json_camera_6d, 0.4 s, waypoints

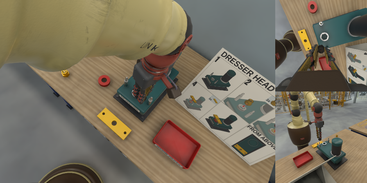R 19 9 517, -13 42 90, 80 -49 34, 23. Camera 1514, 13 -43 -89
{"arm": {"position": [0.019, 0.009, 0.517], "rotation": [-0.588, -0.762, 0.272, 0.798, -0.494, 0.345], "gripper": 0.023}}

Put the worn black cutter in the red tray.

{"arm": {"position": [0.076, 0.113, 0.511], "rotation": [-0.560, -0.775, 0.294, 0.819, -0.464, 0.339], "gripper": 0.013}}
